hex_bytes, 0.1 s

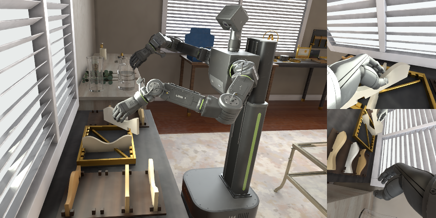R -141 299 1435, -51 82 26, -47 -1 -88, 26, tips 13 20 105, 18 59 106, 4 58 105, -10 59 103, -23 61 92. L -167 409 962, -46 79 41, 68 2 73, 7, tips 13 -28 104, 17 -48 105, 3 -47 105, -10 -46 102, -22 -44 92. Base. Camera 1331, 2 36 93, 100 -6 0

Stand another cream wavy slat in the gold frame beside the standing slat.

800800800800800800AD88008008008008008008008008008008008008008008007F37B37FB8947E175BFFF800800800800800800800800800800800800800800800800800800
